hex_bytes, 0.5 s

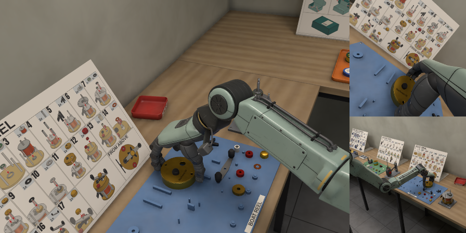R -36 610 599, 0 100 0, -87 0 49, 94, tips 20 0 149, 31 113 150, 8 113 150, -13 51 68. Base. Camera 635, -5 60 80, 100 8 0

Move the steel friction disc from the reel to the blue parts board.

7747CD6C68008008002DC8008008008008008008008008008017F1874800800800
